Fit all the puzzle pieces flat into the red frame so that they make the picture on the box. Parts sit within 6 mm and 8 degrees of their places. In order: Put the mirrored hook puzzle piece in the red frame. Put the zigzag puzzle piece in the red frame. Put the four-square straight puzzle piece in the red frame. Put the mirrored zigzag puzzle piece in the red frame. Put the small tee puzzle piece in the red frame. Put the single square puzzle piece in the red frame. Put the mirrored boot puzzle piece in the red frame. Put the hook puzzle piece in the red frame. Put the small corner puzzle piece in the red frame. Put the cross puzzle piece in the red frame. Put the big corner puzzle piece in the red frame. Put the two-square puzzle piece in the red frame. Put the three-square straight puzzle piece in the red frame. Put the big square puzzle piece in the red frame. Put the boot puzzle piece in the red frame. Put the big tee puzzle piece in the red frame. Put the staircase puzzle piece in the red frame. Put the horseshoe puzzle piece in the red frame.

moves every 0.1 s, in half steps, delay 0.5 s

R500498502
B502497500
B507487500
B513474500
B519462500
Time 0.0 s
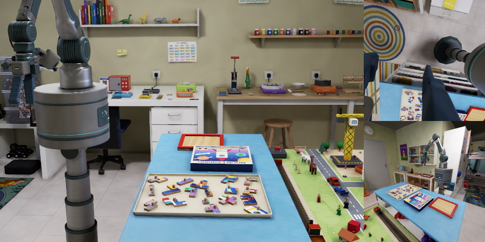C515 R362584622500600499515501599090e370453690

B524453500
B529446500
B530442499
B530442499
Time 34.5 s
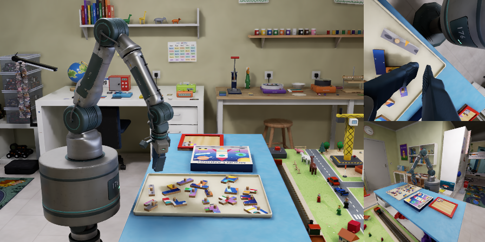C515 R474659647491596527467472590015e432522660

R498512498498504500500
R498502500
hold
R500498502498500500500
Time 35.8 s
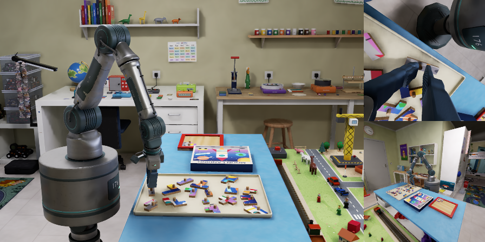C515 R472669634494596526476473593015e437528649

R498504502
hold
hold
hold
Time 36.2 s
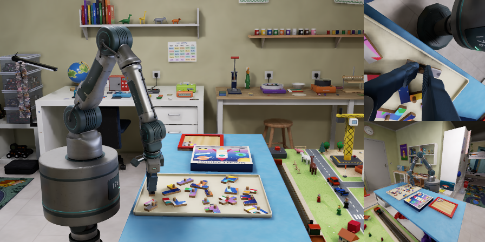C515 R471673633493596525477474594015e439529648

hold
R499498504
R499500506
hold
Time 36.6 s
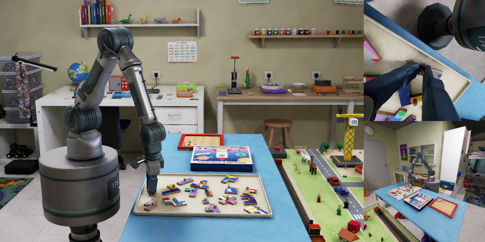C515 R471674633493596525477474594015e439530647

hold
hold
R500498502500500500494
hold
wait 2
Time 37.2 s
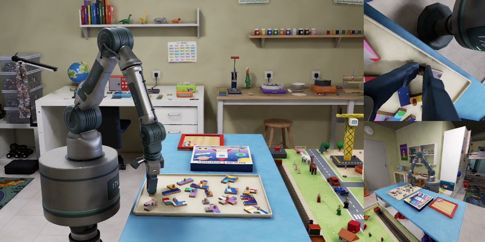C515 R471674633493597525477474594015e439530647

hold
hold
hold
hold
R498494502
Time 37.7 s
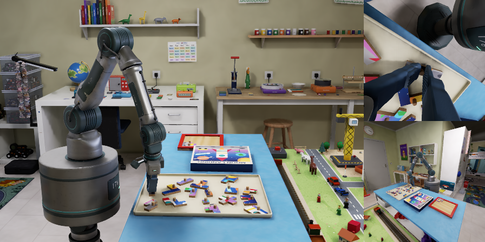C515 R472674633493596526477473594010e439530647

R498488502
R498476502
R499464504500498500500
R499454512500490500500
R502448527500480500500
R507450555500468500500
R511456582500456500500
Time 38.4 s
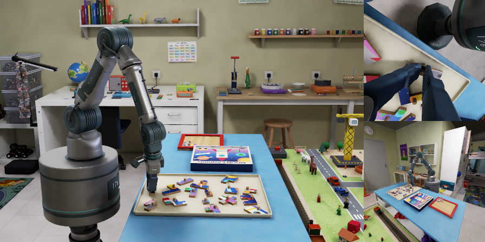C515 R471672633493596525477474594010e438529648

R516470610500446500500
R520484625502440500500
R521496633502438502500
R520498635502438502500
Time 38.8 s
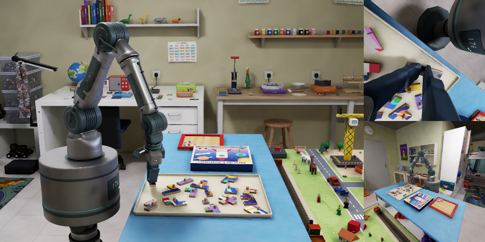C515 R472663639490597524465474590010e434524656

R520498635502438500500
R523498634502436500500
R525500634502436500500
R525500634504438501500
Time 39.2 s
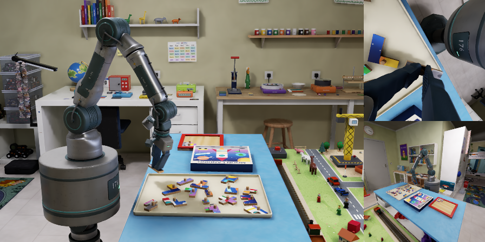C515 R476659662481596518433474569010e435521670

R525498634504438501500
R525498632504438501500
R527500633502438500500
R527500633502438500500
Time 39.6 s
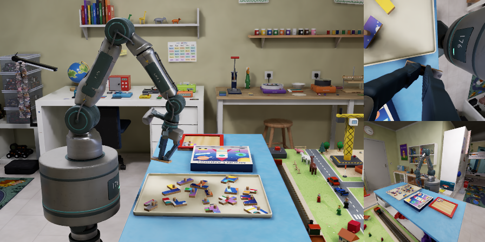C515 R480659689474596506410473534010e440522685

R527500633502438500500
R527500634502438500500
R529500633502438500500
R529498633502436500500
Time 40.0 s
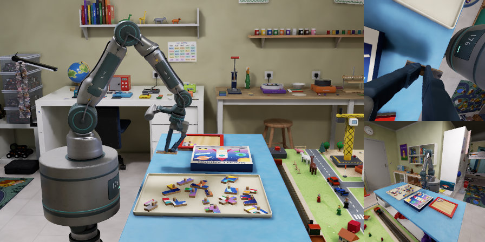C515 R485659716472596495404472492010e444525701

R529498633502436502500
R529500633502438500500
R529500633502438500500
R529500633502438500500
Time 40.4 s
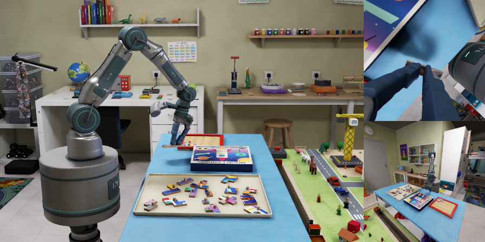C515 R491659743477596483417471452010e447532718

R529500635502438500500
R529504631502438500500
R527510614502442500500
R523518593502450500500
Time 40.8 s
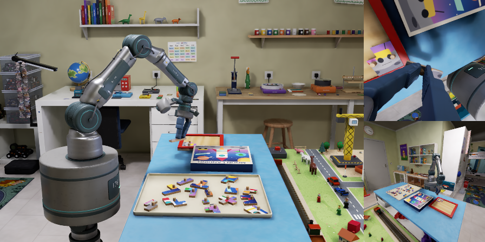C515 R496659770485595475446470421010e448542735

R515526565502462498500
R510530541502472498500
R504530517502484498500
R503526505
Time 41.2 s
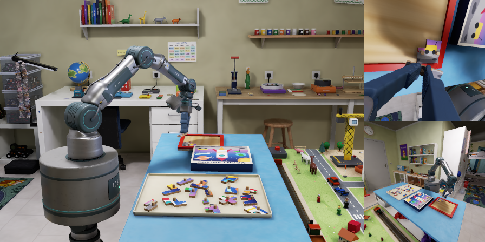C515 R502660797495595470484470406010e449557751

R500516498
hold
hold
hold
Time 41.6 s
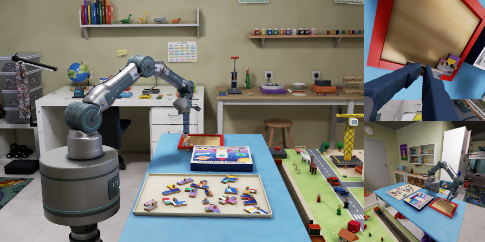C515 R504666807501595470505470405010e449566757

hold
hold
R497496495
hold
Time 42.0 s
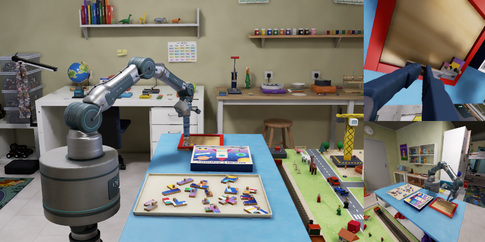C515 R504668807502596471505471405010e449567758

R499496496
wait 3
R496500499502498500500
R496504499504498499500
R496508499
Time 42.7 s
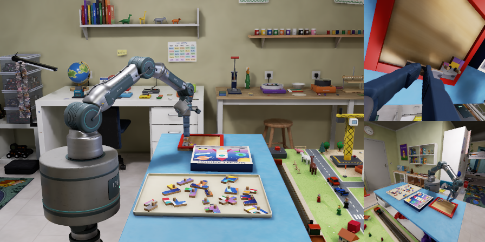C515 R504668806502596471505471404010e449567757

R498510498502500498500
R498510498
R497508497
R495504497
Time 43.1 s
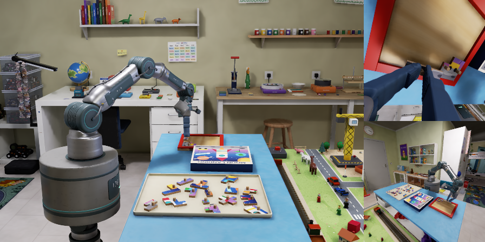C515 R504668807502596472506471404010e449567757

R497502497
R497500497
hold
hold
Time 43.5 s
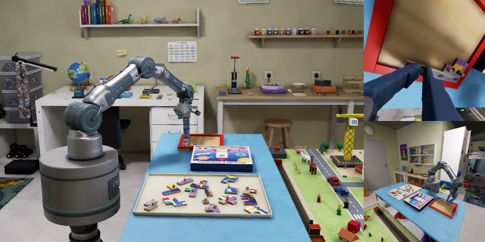C515 R504671806503596473505473404010e450567757

R498498500500500500505
hold
hold
hold
hold
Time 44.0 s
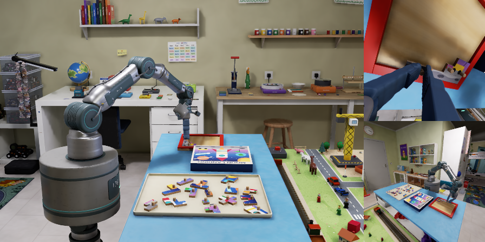C515 R504672806503596473505473404010e449567757

hold
R498494498
R497490497
R497480497
R497468495
R497456487500506500500
R494450470500512500500
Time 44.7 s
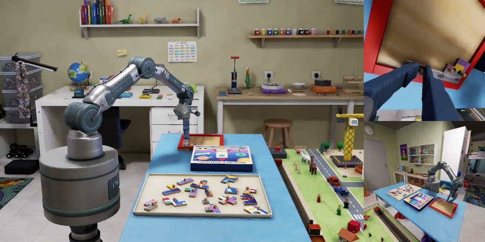C515 R504672807503596473505473404015e450567757

R490452443500518500500
R486458413500522500500
R479472387500528502500
R476486370500532502500
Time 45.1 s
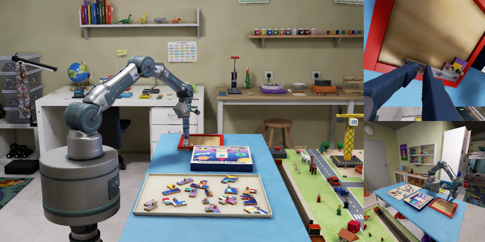C515 R504668806503596473505473404015e449564756

R476494362500532502500
R477496360500532500500
R476496362498534500500
R476496362498534502500
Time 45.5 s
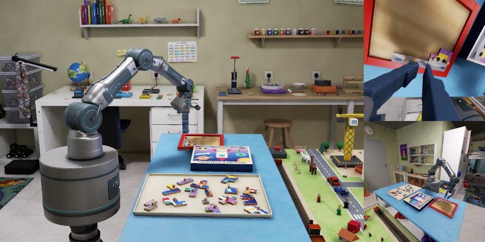C515 R502659793499596473492473404015e447550746

R476496362498532502500
R477496360498532502500
R476496362498534500500
R478496362498534500500
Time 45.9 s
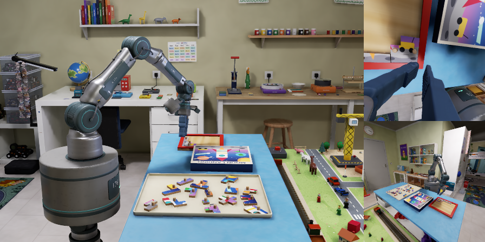C515 R498659766493597475471474408015e446537730

R478498362498532502500
R478498362498532502500
R478498364498532500500
R478496364498534500500
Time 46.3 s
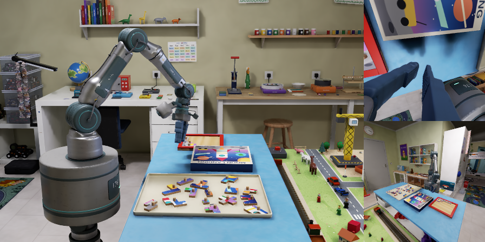C515 R494659738487596477451473417015e444529716

R478496362498534500500
R479498360498532502500
R478498362498532502500
R480498363498532500500
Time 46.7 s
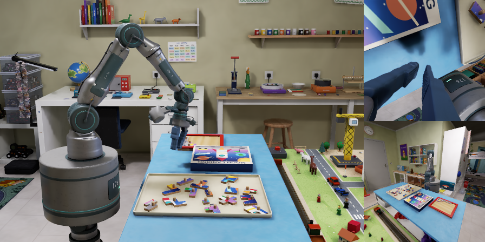C515 R490659711481596481433473431015e443525701

R480496363498532500500
R480498363498532500500
R482498363498532502500
R482498363496532501500
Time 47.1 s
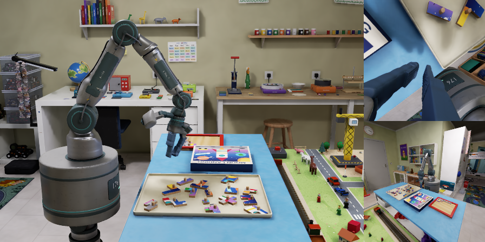C515 R486659683477596486419473448015e441523687

R482498363496532501500
R482498363496532499500
R482498361498534500500
R482500363498534500500
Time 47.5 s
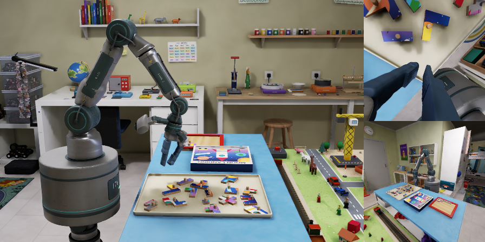C515 R482659656475596492409473468015e441523673

R482510373498532502500
R485520388496530501500
R490532414496530501500
R493538439496526499500
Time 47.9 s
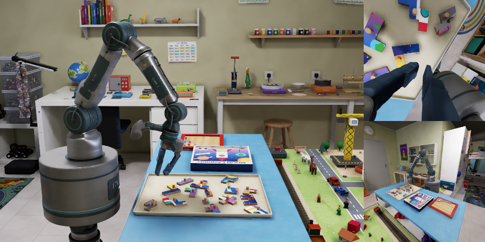C515 R478659629473596497404473490015e440526658

R496534469498520500500
R499524487498514500500
R500512498498508500500
hold
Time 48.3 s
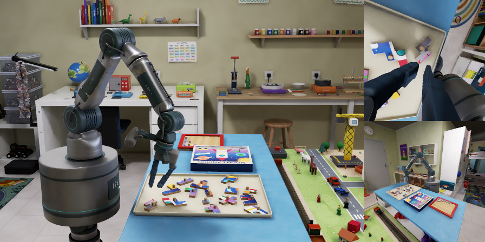C515 R475661604473596503405472512015e442533644

hold
hold
hold
hold
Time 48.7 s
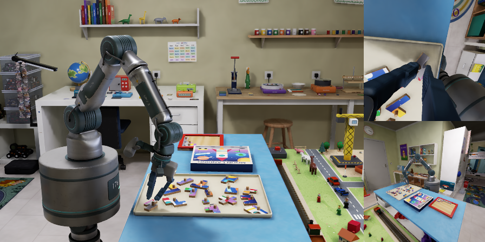C515 R474668598473596507407472525015e444537638

R499498506
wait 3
R500504502
R499510504
R499516504
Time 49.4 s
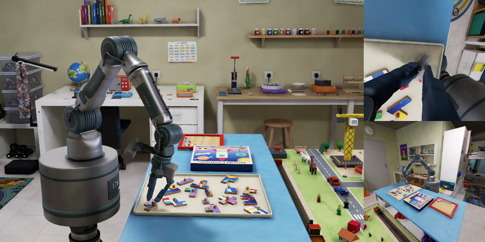C515 R475668598473596506407473525015e444537639

R498516502
R500514502
R500512502
R500508502
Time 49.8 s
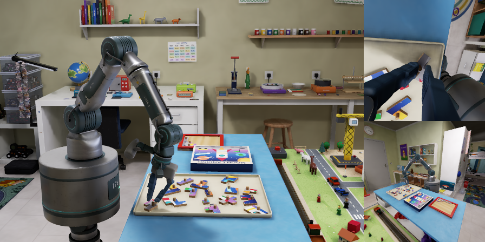C515 R475670599473596506407473525015e444538638

hold
hold
R500498502
hold
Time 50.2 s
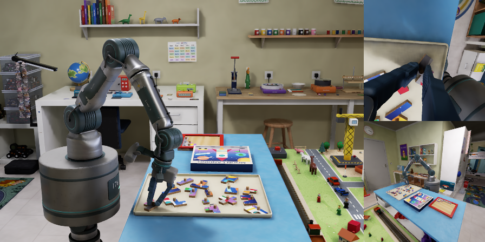C515 R475673599473596506407473525015e446540637

hold
R498498502500500498494
hold
R498498502
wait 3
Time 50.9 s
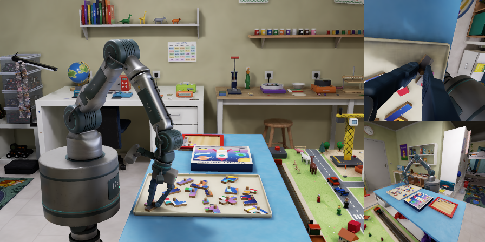C515 R475674599473596506407473525015e446540637

R500494502
R500488502
R500474502
R497464503
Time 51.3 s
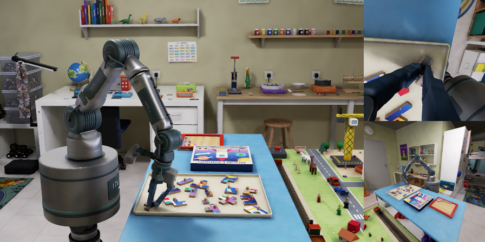C515 R475674598474596507407473525010e446540637

R499454512500506500500
R502450527500514500500
R507450555500522500500
R509456582500530500500
R512468607500536500500
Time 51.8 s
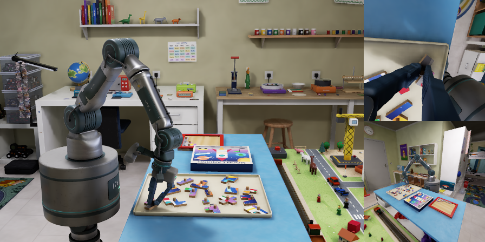C515 R475671598474596506407473525010e444538638

R516484626500540500500
R516494636502542500500
R518496637502542498500
R518496635502542498500
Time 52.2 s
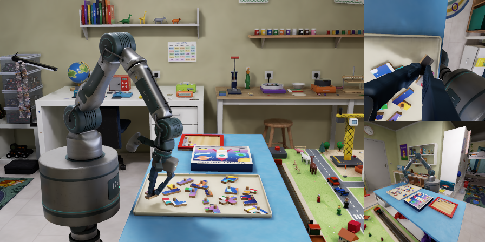C515 R476662606475596509410473535010e441532645

R518498637502542498500
R518498637502544498500
R518498637502544498500
R518498635502542498500
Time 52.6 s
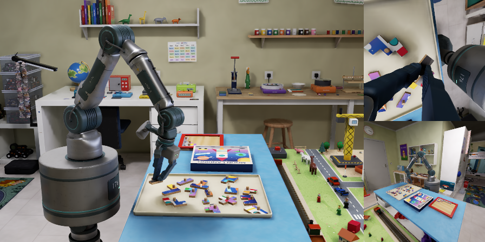C515 R479659631478596515424474559010e439526657

R520498635502542498500
R520498635503542497500
R518498635503542497500
R519498633503542497500
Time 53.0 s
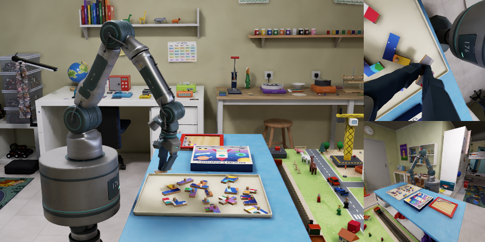C515 R483659658484597521444474579010e438522668

R521498633502544498500
R521498633504544499500
R521498633505542497500
R521498631503542497500
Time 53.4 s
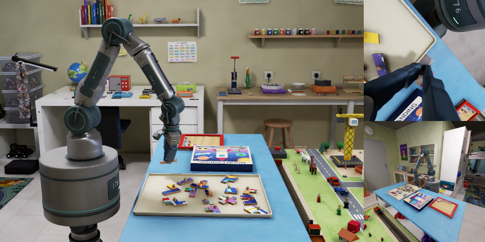C515 R487659685492597524469474591010e436520680

R521498631503542497500
R521498631502542498500
R521496631502542498500
R521496631503542497500
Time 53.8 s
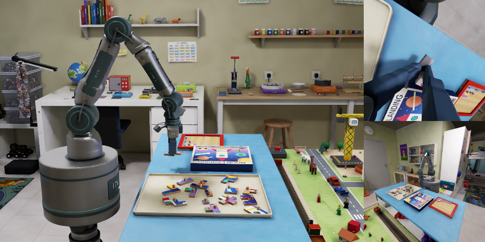C515 R491659712499596526497474596010e436520691

R523496634503542497500
R521498633505542497500
R521498633504542499500
R521498631502542498500
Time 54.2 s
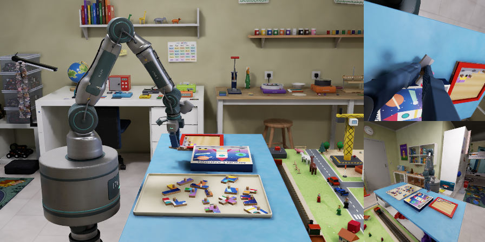C515 R494659738508596525525473593010e436521703

R521496631502542498500
R519498631503542497500
R519498631503542497500
R518498628502542498500
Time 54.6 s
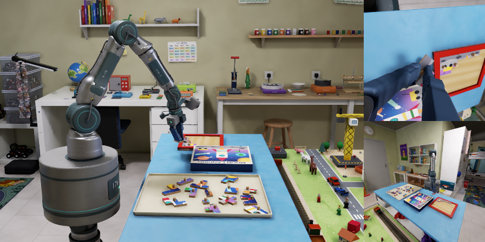C515 R498659765516596523551472582010e437526717

R518500625502542498500
R516508608502538498500
R512518588503534497500
R507524561503526497500
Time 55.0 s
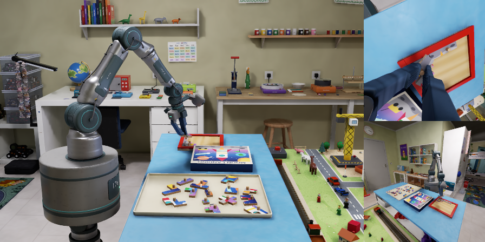C515 R502659791522596518572472563010e439534732

R504528538502520498500
R501528516
R499526504
R497514497
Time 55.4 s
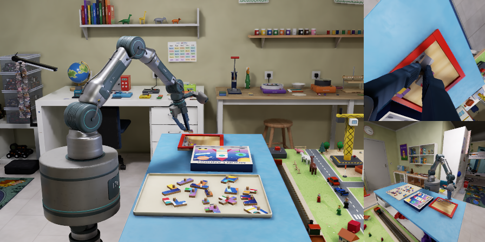C515 R506660813526596512586472543010e440543744

R497504497502500498500
R498496498
hold
hold
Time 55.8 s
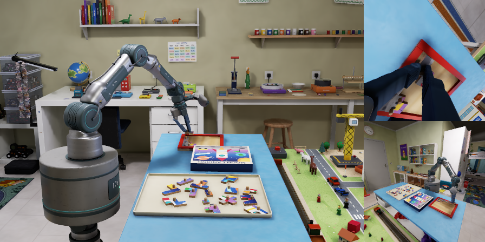C515 R507666822528596509591471530010e442553752

hold
hold
R497496495
hold
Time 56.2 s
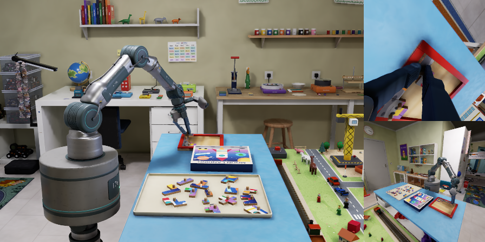C515 R507668822528595510591470530010e442553752

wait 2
R498502500
R496506501500498500500
R496510501
R496510499
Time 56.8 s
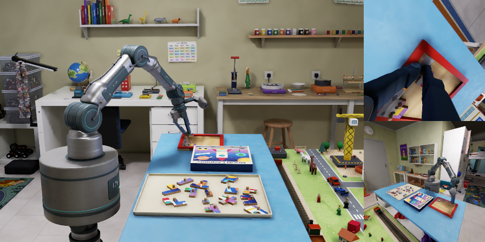C515 R507668822528595510591470530010e442552752

R497510497
R497508497
R497506497
hold
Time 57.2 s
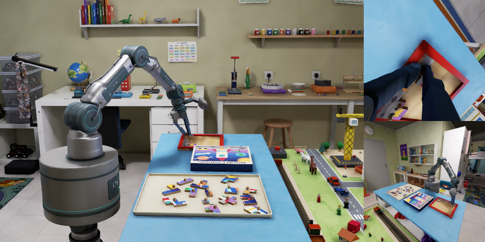C515 R507669822528595510590470531010e442553753

R496500499
hold
hold
R496498499500500500505
